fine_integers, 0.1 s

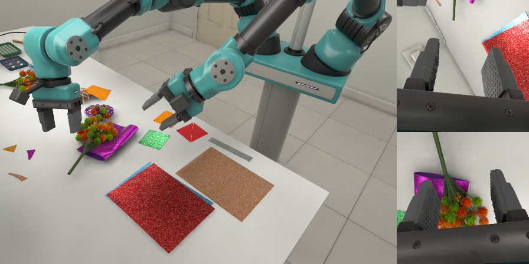R 891 -286 843, 24 22 -95, 45 -89 -9, 60. L 765 -86 899, 47 -61 -63, -18 64 -75, 52. Camera 1179 277 1286, -67 -40 -62, -55 83 6
89052,-28595,84316,-28739,-6629,-4290,5979,76516,-8645,89857,-5180,24889,-10809,5185

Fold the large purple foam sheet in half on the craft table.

done
